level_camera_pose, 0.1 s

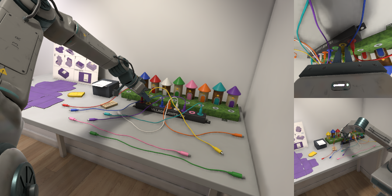R 10 318 755, 55 76 34, -52 0 85, 10. Base. Camera 1228, 1 38 92, 100 -3 0
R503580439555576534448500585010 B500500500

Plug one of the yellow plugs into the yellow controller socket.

R502584439555577533448500585000
